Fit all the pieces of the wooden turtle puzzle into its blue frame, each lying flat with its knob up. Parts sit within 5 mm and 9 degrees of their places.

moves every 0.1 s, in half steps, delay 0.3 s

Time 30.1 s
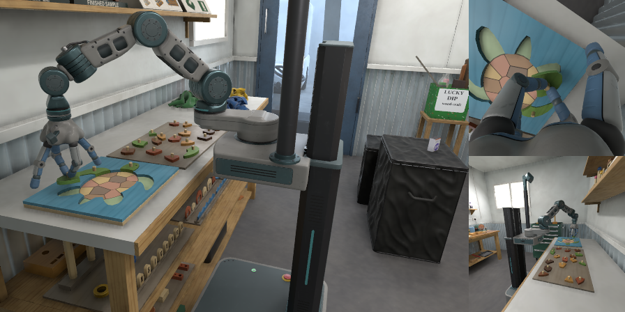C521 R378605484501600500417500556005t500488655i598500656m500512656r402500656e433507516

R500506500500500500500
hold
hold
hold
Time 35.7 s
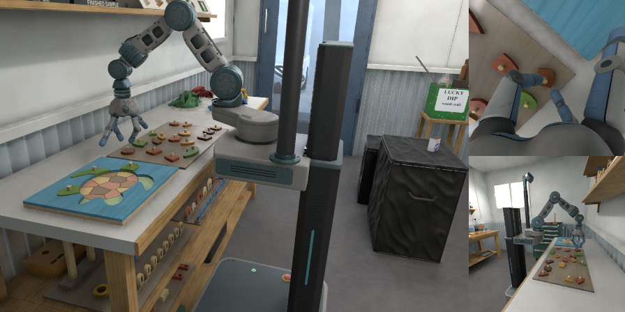C521 R396607574499600500408499540026t500477658i624500638m500522658r376500638e452496569

R519500603502496498500
R519500601500496498500
R519500603500496500500
R519500599502496500500
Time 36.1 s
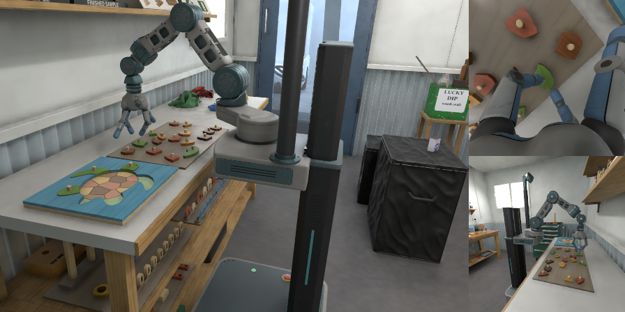C521 R400607597499600500407499536026t500477658i624500638m500522658r376500638e455498580

R516500586502496500500
R512502568
R511504552500498500500
R507508532
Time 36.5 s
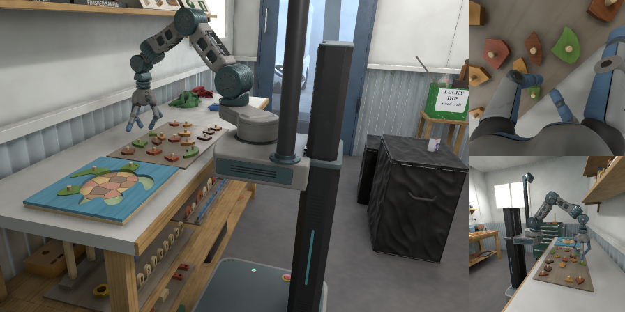C521 R404607621500600500406500533026t500477658i624500638m500522658r376500638e457502593

R504512516
R500516504
R500516502
R500510500
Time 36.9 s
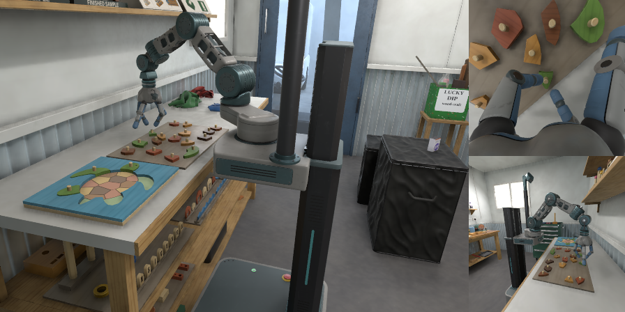C521 R406608630500600500405500531026t500477658i624500638m500522658r376500638e457505597

hold
hold
hold
hold
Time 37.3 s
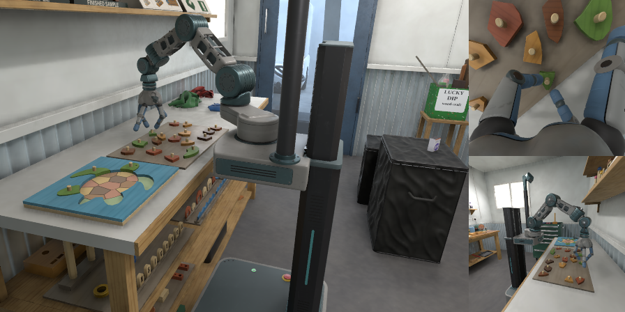C521 R406611631500600500405500532026t500477658i624500638m500522658r376500638e457506598

R500516500t500506500m500495500
R500528498
R498524500t500506500m500495500
R498510500t500505500m500494500
R500502500t500505498m500494497
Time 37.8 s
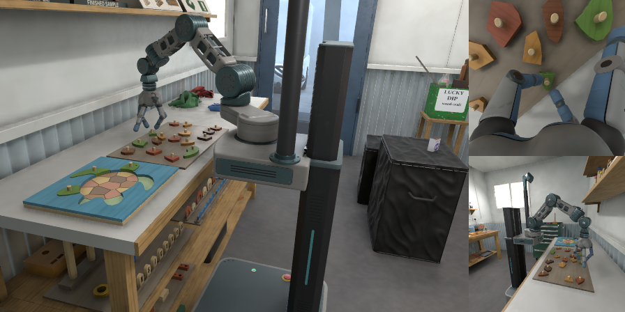C521 R406612631500600500405500532025t500478658i624500638m500522658r376500638e456507598

Rt500513493i497500502m500481490r503500502
Rt500501500i500500499m500498500r500500499
Rt500502499i499500500m500497499r501500500
Rt500508496i497500503m500488494r503500503
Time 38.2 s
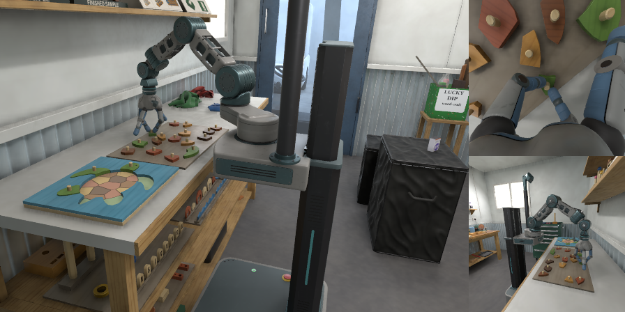C521 R406615631500600500405500531011t500486658i624500638m500515657r376500638e455508599

R500498500t500515491m500478486r503500503
R500486500t500513493i494500505m500480488r506500505
R500472498t500511494i493500505m500482489r507500505
R500460488500496500500t500512494i493500505m500481489r507500505
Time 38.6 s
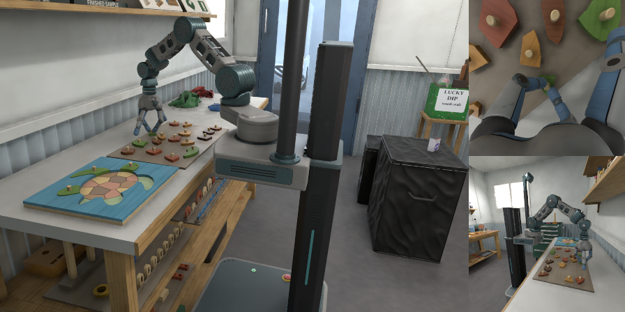C521 R406615631500600500405500532008t500487657i622500639m500514657r378500639e455508599

R499452474500488500500i493500505m500480488r507500505
R495458448500476500500t500512493i493500505r507500505e519472471
R494470420500464500500i493500505r507500505e515472460
R491482396500454500500t500512494i493500504m500481489r507500504e509472448
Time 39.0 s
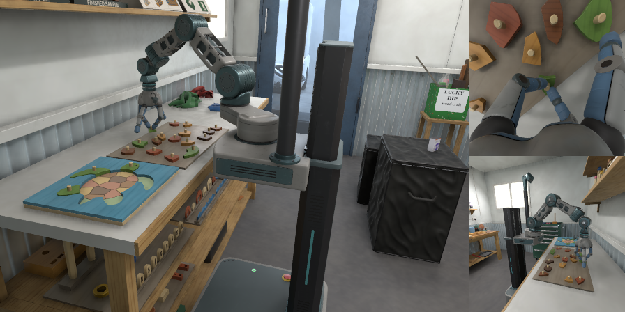C521 R406610630500600500405500531006t500488656i615500645m500513656r385500645e457505597

R489490378500446498500t500511494i493500504r507500504e504474442
R490496370500442498500t500512494i492500504r508500504
R490498370500442500500i493500504
R490500368498442500500t500511494i494500503r506500503
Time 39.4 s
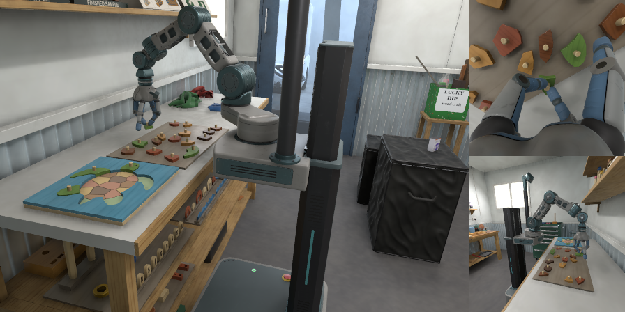C521 R405603614499600500400499506006t500488656i607500651m500513656r393500650e460499588

R490500368498444498500
R490500370500444498500m500483490
R490500370500442500500
R490500370498442500500t500510495
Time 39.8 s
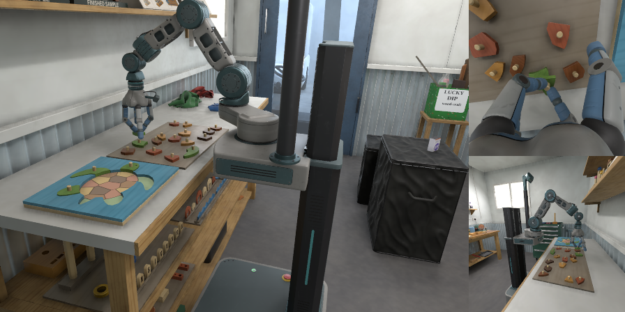C521 R403603586500600501407500463006t500488656i599500655m500513656r400500654e460494575

R492500370498444500500
R490500370498444500500
R490500370500442500500
R490500372500442500500e480514439
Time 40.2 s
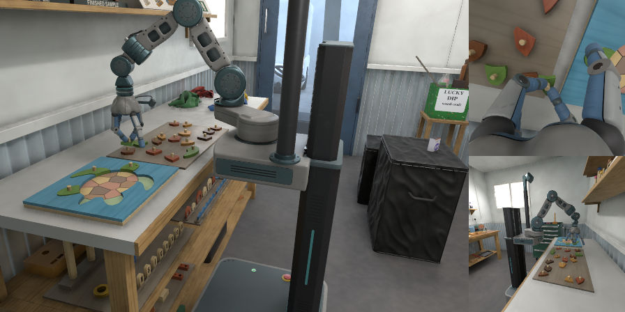C521 R400603558500600501431500428006t500488656i598500656m500513656r402500655e457493563

R490500370498442500500m500484491
R490500370498444500500
R490502370500444500500
R490502370500442500500
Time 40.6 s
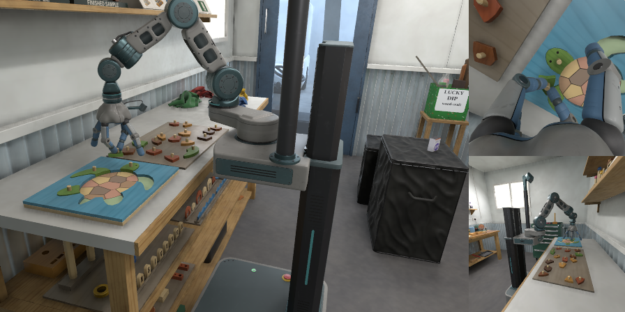C521 R398603530500600501468500405006t500488657i598500656m500513656r402500655e453495549

R490500374498444500500
R491500380498448500500
R491502390500452502500
R493504410500460502500
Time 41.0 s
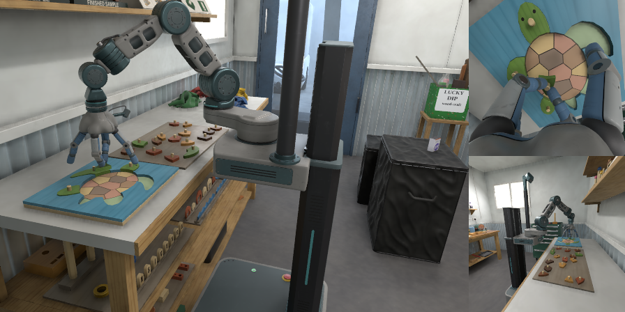C521 R396603501500600500511500401006t500488657i598500656m500513656r402500655e447499533

R496508434498470500500t500509495m500485491
R497516462498482500500
R497522482500492502500
R498528494m500484491
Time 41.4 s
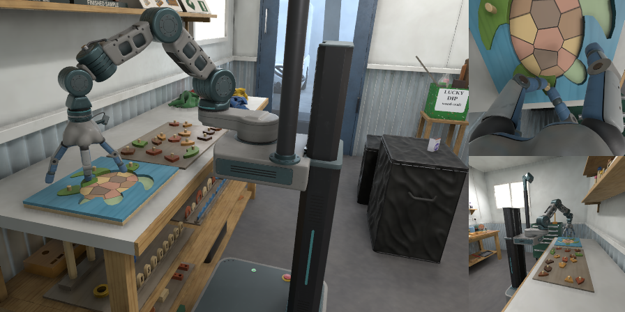C521 R394603478500600500545500411006t500488657i598500656m500513656r402500655e443504518

R500528500t500510494m500483490
R502518500
Rm500482490
Rt500512494m500480488
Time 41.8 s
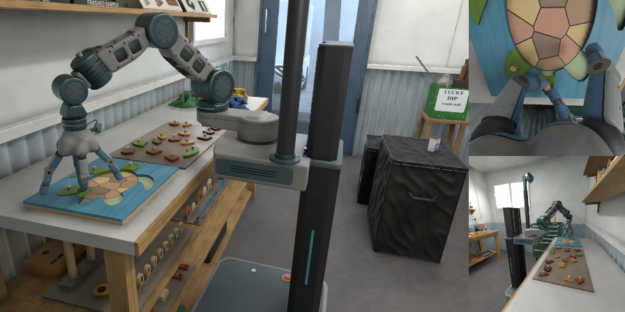C521 R394608472500600500553500415006t500488656i598500656m500513656r402500655e441507513

Rt500513493m500478487
Rm500478486
R500502502498502500500
R502504502m500479487
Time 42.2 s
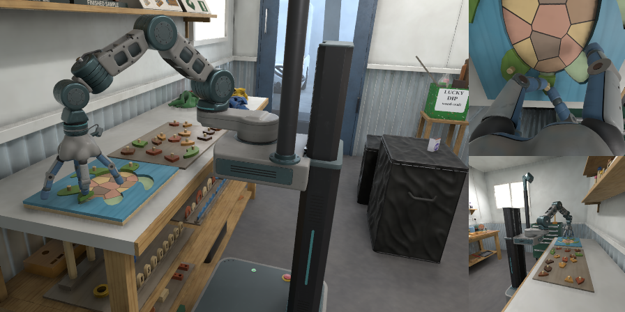C521 R394610472500600500553500415006t500488656i598500656m500513656r402500655e440508513

R502504502498502500500
R502504500
R500508500
R500512500
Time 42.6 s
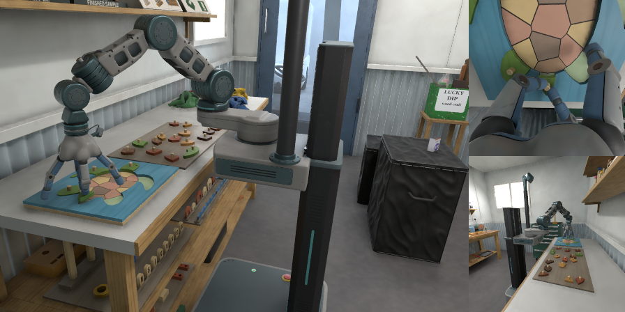C521 R394611472500600499552499414006t500488656i598500656m500513656r402500655e440508514

R500512498
R500512498
R500510498t500512494m500480488
hold
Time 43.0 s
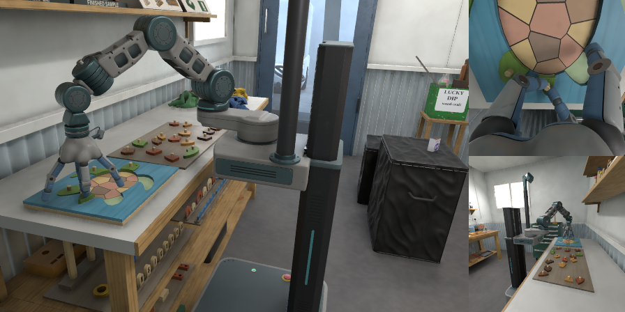C521 R394613472500600499551499414006t500488656i598500656m500513656r402500655e440509513

R500502500
hold
Rm500481489
Rt500511494m500482489
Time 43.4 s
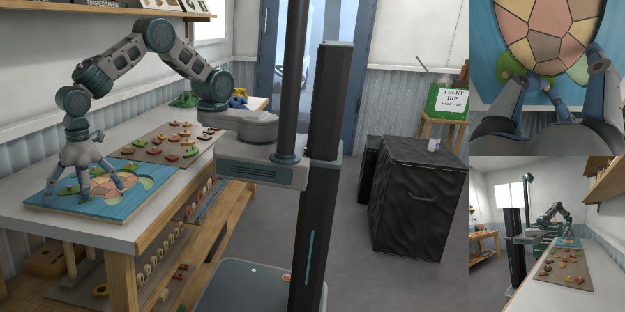C521 R394615472500600499551499414006t500488656i598500656m500513656r402500655e439510513

Rt500508496m500486492
Rt500503499m500495498
Rt500499500m500501500
Rt500497500m500503500
Rt500495500m500505500
Rt500491500i513500493m500508500r488500493
Rt500490501i518500489r485500491
Rt500491501i519500488m500504501r481500488
R500498500t500493501i516500489r485500490
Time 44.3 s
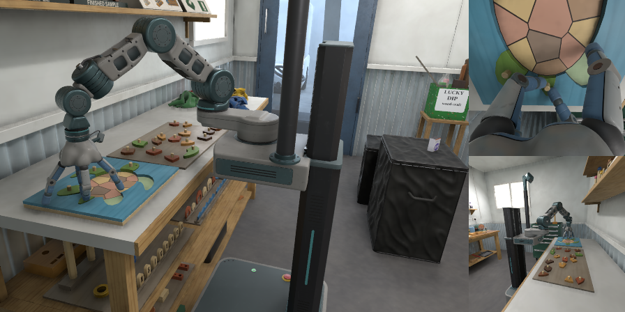C521 R394615472500600499551499414012t500485657i598500656m500516657r402500655e439510513

R500488500t500497500i512500491r487500490
R500474502t500506498i505500496m500493497r494500496
R500466510500504500500t500513495i497500502m500484492r503500503
R501466524500510500500t500503500i502500498m500501500r497500498
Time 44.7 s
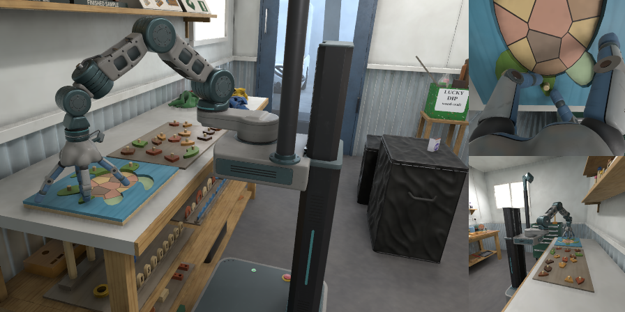C521 R394614472500600499551499414029t500474657i619500643m500522657r383500643e439509513

R503472550500520500500t500498502
R504478576500530500500e518480559
R505486600500542500500
R505492618500548500500
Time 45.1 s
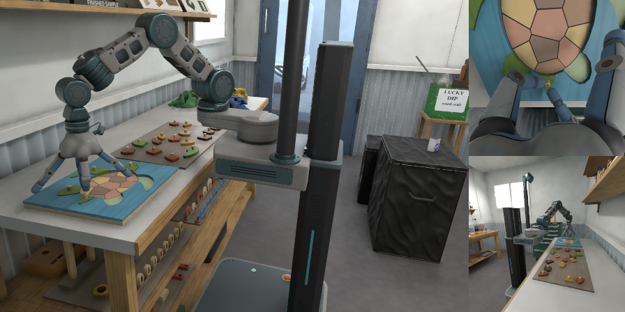C521 R394608474500600499548499412011t500483654i620500641m500513653r380500642e441506516

R507498624500550498500
R507500624500552498500
R507500624502552498500
R507500624502552498500
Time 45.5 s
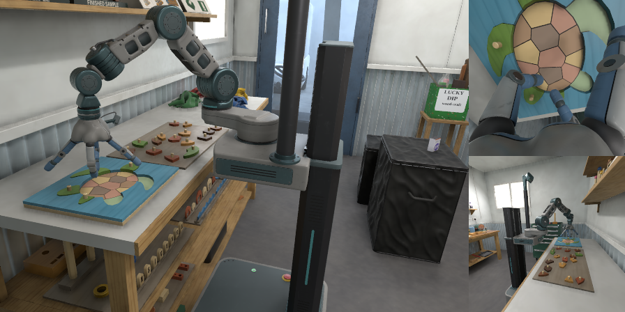C521 R395605498499600499517499401025t500478657i624500638m500522657r376500638e447499534

R507500624500552500500
R506500626500552500500
R507500624502550498500
R507498622502550498500
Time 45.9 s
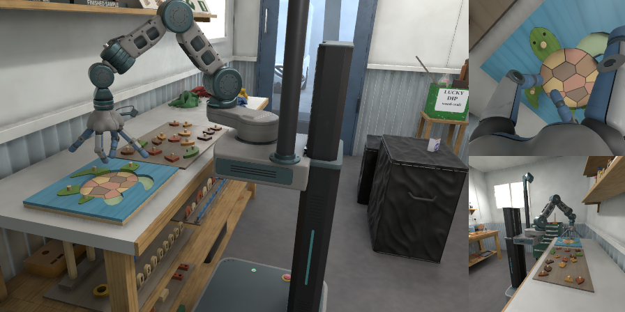C521 R397605521499600499483499402025t500478657i624500638m500522657r376500638e450497545

R507500624500552500500
R506500626500552500500
R507500624500552500500
R505500622502550498500
